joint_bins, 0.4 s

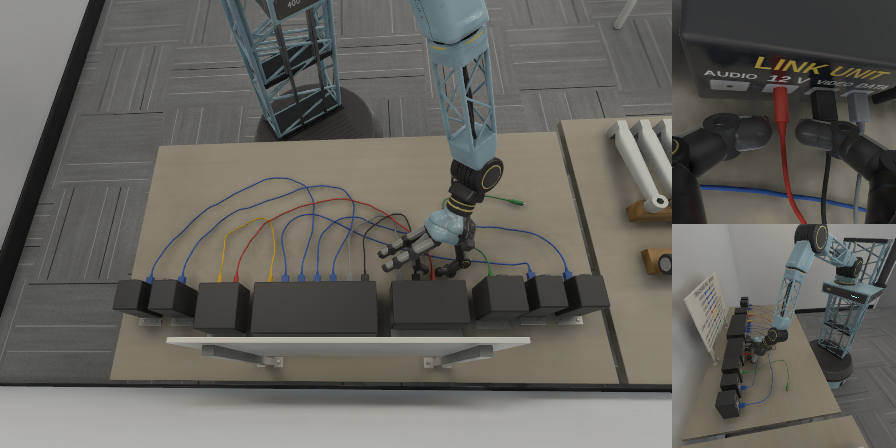R joints -1 65 5 90 86 -42 27, 871 -111 36, 39 -60 -71, -59 -75 31, 17, tips 0 -21 158, 30 125 157, 0 19 160, -30 124 157. Torso joints 569. Base. Camera 992 -383 976, -36 14 -92, 53 85 -7

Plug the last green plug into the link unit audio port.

115 112 135 149 133 117 138 29 128 128 128 128 128 128 128 128 128 128 128 128 128 128 128 128
